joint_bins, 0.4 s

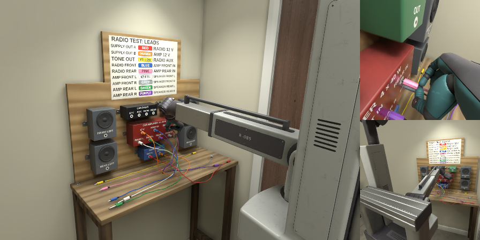R joints -11 93 185 -39 -70 105, 829 35 1049, 46 9 -88, 19 -98 0, 0, tips 17 38 105, 20 55 103, 7 33 78, -8 29 70, -16 30 61. Torso joints 679. Base. Camera -273 644 1419, 83 -50 -24, -51 -86 2

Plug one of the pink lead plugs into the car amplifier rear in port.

128 128 132 127 128 128 0 128 128 128 128 128 128 128 127 125 128 128 124 128 129 126 128 128 128 128
